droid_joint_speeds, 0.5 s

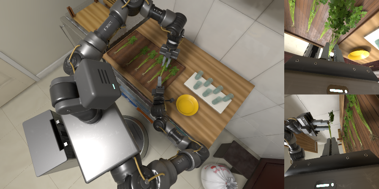R joints 54 15 -111 113 47 -30 -53, 446 133 117, 56 83 0, 0 0 -100, 4. L joints 109 25 -122 86 -64 39 9, 530 198 132, -29 -21 -93, 59 -81 0, 16. Torso joints 741. Base. Camera 138 -173 919, 18 31 -93, 87 -50 0

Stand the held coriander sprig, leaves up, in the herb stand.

[0.12, 0.18, -0.09, 0.26, 0.01, -0.32, -0.50, 0.95, 0.11, -0.41, -0.07, -0.18, 0.00, -0.18, -0.22, 0.87, 0.001, 0.000, 0.000, 0.000]
